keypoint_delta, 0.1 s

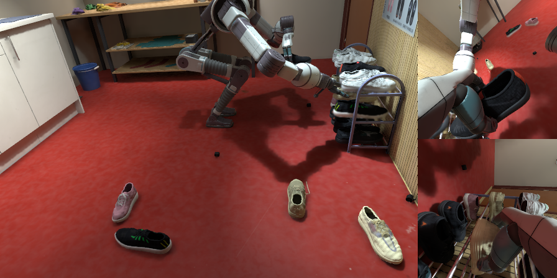R 812 822 1802, 83 54 -15, 19 -1 98, 66, tips 21 13 153, 30 103 155, 6 97 154. L 479 615 1989, 14 99 -2, 19 -1 98, 66, tips 21 -15 153, 30 -99 154, 6 -102 155. Base. Camera 1109, -6 51 86, 99 11 0

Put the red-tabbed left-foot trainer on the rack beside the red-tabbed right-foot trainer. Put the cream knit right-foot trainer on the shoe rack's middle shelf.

R515511498497503503497503494t500499500i500501500m500501500 L500499500497500485503500515t502473496i500518497m500509499 B500500500
